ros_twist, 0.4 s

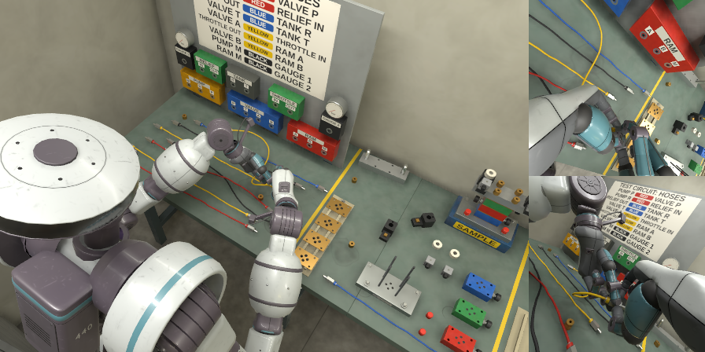R 638 -76 924, 47 26 -84, 73 42 53, 5, tips 25 40 133, 28 74 135, 8 56 78. L 627 -58 928, -15 -93 -32, -43 -23 87, 1, tips 21 -43 152, 24 -73 155, 9 -56 79. Base. Camera -71 -464 2067, 50 32 -80, 56 -83 2

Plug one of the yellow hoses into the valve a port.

right_twist: {linear: {x: 0.016, y: -0.054, z: 0.020}, angular: {x: 0.00, y: 0.00, z: 0.00}}
right_gripper: {position: 0.020}
right_thumb: {thumb_x: -0.003, thumb_y: -0.018, thumb_z: 0.000}
right_index: {index_x: -0.005, index_y: 0.023, index_z: 0.000}
right_middle: {middle_x: 0.000, middle_y: -0.002, middle_z: 0.030}
left_twist: {linear: {x: 0.000, y: 0.000, z: 0.000}, angular: {x: 0.00, y: 0.00, z: 0.00}}
left_gripper: {position: 0.000}
left_thumb: {thumb_x: 0.000, thumb_y: 0.000, thumb_z: 0.000}
left_index: {index_x: 0.000, index_y: 0.000, index_z: 0.000}
left_middle: {middle_x: 0.000, middle_y: 0.000, middle_z: 0.000}
cmd_vel: {linear: {x: 0.000, y: 0.000}, angular: {z: 0.000}}
